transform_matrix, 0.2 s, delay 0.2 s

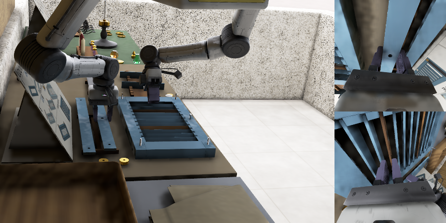R 327 -60 860, -62 22 -76, -71 25 65, 12. L 283 168 838, 0 0 -100, 32 95 0, 35. Base. Camera -989 774 1412, 77 -53 -36, -53 -84 9
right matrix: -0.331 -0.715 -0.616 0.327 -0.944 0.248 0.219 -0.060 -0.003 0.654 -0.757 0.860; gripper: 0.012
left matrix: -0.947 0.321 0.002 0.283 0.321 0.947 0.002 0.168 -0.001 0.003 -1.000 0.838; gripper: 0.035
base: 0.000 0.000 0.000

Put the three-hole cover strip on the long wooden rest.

right matrix: -0.332 -0.715 -0.616 0.328 -0.943 0.249 0.219 -0.060 -0.003 0.653 -0.757 0.860
left matrix: -0.947 0.321 0.003 0.283 0.321 0.947 0.002 0.167 -0.002 0.003 -1.000 0.828; gripper: 0.046
